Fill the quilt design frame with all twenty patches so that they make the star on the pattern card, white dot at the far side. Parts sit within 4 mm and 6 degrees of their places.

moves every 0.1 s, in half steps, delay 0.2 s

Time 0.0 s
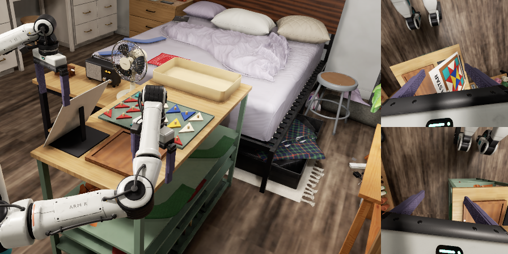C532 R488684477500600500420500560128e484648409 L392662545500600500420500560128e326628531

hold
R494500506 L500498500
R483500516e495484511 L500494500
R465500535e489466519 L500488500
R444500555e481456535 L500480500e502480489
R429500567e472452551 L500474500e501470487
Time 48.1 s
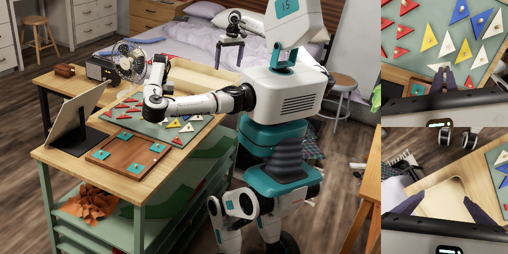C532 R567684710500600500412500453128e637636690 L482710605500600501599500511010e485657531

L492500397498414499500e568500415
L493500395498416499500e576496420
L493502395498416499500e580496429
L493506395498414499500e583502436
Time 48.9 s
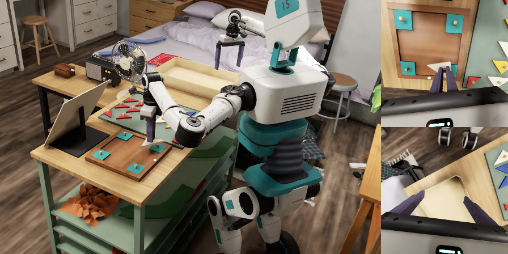C532 R567684710500600500412500453128e637635690 L479711559500600501515499599010e518656496

L498510468499462502500e524500491
L499504486500482500500e508502498
Le503502499
hold
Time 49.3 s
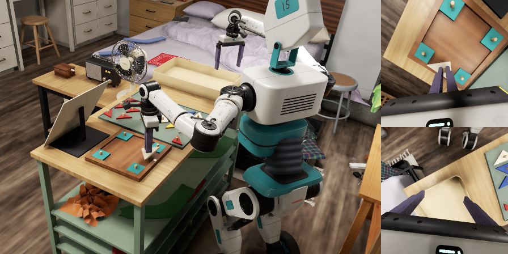C532 R567684710500600500412500453128e637635690 L478714546500600500468500595010e529655491

L500500500
L500504500
L500518500500502500500
L500530500
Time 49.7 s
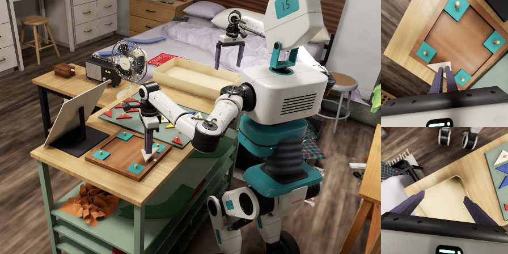C532 R567684710500600500412500453128e637635690 L478714546500600500466500594010e529656491

L502530501
L502522501
L503512499
L504506498500500500517
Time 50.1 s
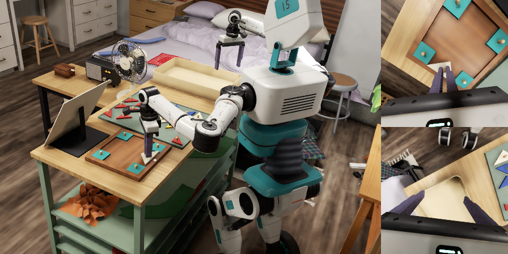C532 R567684710500600500412500453128e637636690 L478719546500600500467500594010e529656491

hold
hold
hold
L500496500
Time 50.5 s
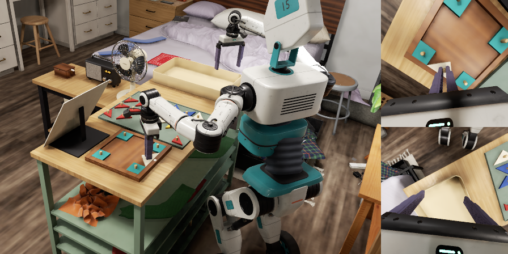C532 R567684710500600500412500453128e637635690 L479721546500600500467500594018e530656491

L500484500
L501470503
L502464513e488500504
L502464527500502500500e475500511
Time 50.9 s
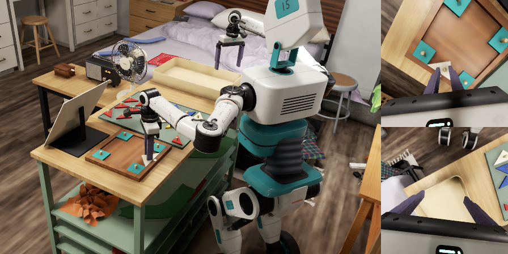C532 R567684710500600500412500453128e637635690 L479719546500600500467500594027e530656491

L505474554500510500500e456498518
L508486580498520499500e432496531
L512494601498538499500e414498546
L514500616500554500500e406502558
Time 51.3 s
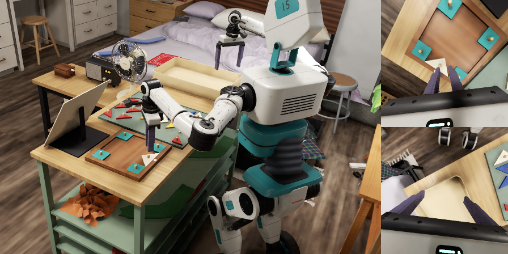C532 R567684710500600500412500453128e637636690 L479712552500600500470500595027e525655493

L514502620502560501500e405506571
L514500620503560499500
L514500620501560498500
L514502620500562500500
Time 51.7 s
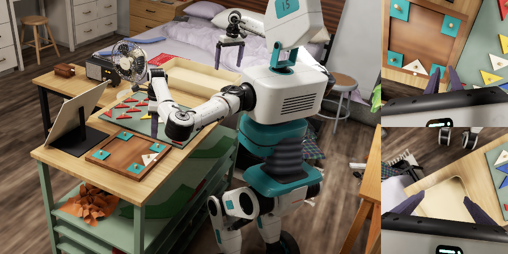C532 R567684710500600500412500453128e637636690 L482712576500600499506501600027e504655506

L514508620502562501500
L513514618503560499500
L512516608503560499500
L510516592502558501500
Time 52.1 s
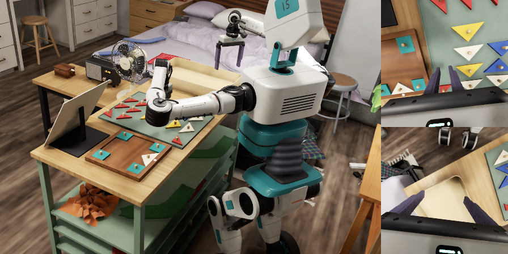C532 R567684710500600500412500453128e637635690 L485712603500600499550501586027e486657529

L506514564502544501500
L503512537502528501500
L500506516
hold
